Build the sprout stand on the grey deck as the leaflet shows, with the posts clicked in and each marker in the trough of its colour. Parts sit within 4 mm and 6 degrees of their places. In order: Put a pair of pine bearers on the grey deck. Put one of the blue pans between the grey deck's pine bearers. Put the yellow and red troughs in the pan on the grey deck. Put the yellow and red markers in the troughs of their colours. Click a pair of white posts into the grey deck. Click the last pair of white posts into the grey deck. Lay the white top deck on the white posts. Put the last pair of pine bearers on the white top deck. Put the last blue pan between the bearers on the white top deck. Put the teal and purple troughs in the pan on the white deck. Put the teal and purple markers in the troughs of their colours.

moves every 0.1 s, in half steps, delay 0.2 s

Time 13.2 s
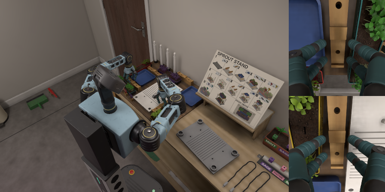C544 R501795532499600500440500580037t519473631i519527631m481527631r481473631e517723459 L438795605500600500421500439037t519527631i519474631m481474631r481527631e387731548

hold
R500502498
hold
hold
hold
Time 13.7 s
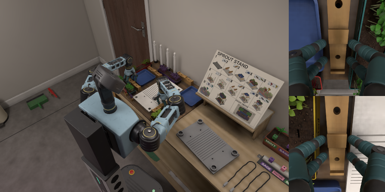C544 R501798532500600500440500580037t519473631i519527631m481527631r481473631e516724459 L439797605500600500421500439037t519527631i519474631m481474631r481527631e388732548

Rt500505500i500495500m500495500r500505500 Lt500495500i500505500m500505500r500495500
hold
Rt500505500i500495500m500495500r500505500 Lt500495500i500505500m500505500
Rt500505500i500495500m500495500r500505500 Lt500495500i500505500m500505500r500495500
Rt500501500i500498500m500495500r500505500 Lt500499500i500505500m500501500
Rt500511496i500483494m500483494r500517494 Lt500494498i500509498m500509498r500492498
Rt500522490i500467483m500467483r500533483 Lt500482492i500526488m500526488r500475489
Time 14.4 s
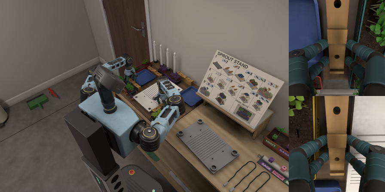C544 R501798532500600500440500580028t519479632i519522632m481522632r481478632e516725459 L438797605500600500421500439027t519522632i519478631m481478631r481522631e388732548

Rt500530483i500456471m500457471r500543471 Lt500472486i500539476m500540476r500461477
R500498496t500529485i500457472r500542472 Lt500470484i500543472m500543472r500458473
Lt500471485
R500488496r500541473 L500488496i500542472
R500470496 L500470498e502484504
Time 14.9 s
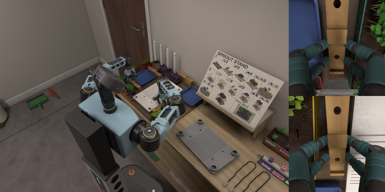C544 R501798532500600500440500580023t519481630i519520631m481520631r481481630e516725459 L439797605500600500421500439023t519519630i519480631m481480631r481520630e388732548

R500444496 L504448494500502500500
R498420494 L512430486500508500500
R496398488e514448492 L531428469500518500500e500484500
R493380478500498500500e520436485 L557440450500530500500e518482505
R507388454500494500500e541440465 L576454436500540500500
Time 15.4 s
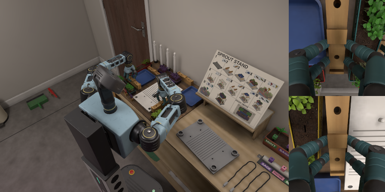C544 R501787532500600500440500580023t519481630i519520631m481520631r481481630e518719458 L440788604500600500418500442023t519519630i519480631m481480631r481520630e386728549

R532418421e566450438 L586464428500546500500
R557454394498494500500 L590466425500548500500
R573486382498494502500 L590468423498548500500
R577504378498494502500 L590468423498548500500
R579514378498494502500e571504384 L586470424500548500500
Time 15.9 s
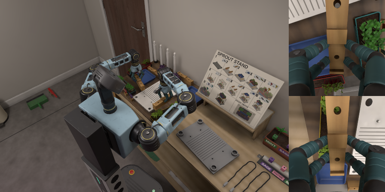C544 R507771517500600501437499578023t519481630i519520631m481520631r481481630e532709444 L458780590500600500404500471023t519519630i519480631m481480631r481519630e392726549

R577516378498494500500e559502382 L584470422500548500500
R575516382e547502385 L580472418500548500500
R567514396498496500500e533504399 L574474412500548500500
R554514414 L567476406500548498500
R536510441 L559480400498548498500
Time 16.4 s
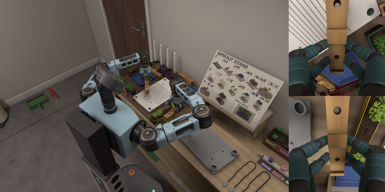C544 R522774495500600501434499575023t519481630i519520631m481520631r481481630e543709424 L474774576499600500400499502023t519519630i519480631m481480631r481519630e401725549

L551482397498548500500
L545484393498548500500e540492491
R500500496 L543484391498546500500
L541484391498548500500
L539486389500548500500
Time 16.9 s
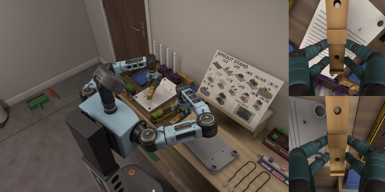C544 R528775486499600500433499575023t519481630i519520631m481520631r481481630e546710412 L486771554499600500407499537023t519519630i519480631m481480631r481519630e410724547

L539486389500548500500
Rt500527486 L537486393500544500500
L533488407498538500500
L526490425498530498500
L517492452498522498500
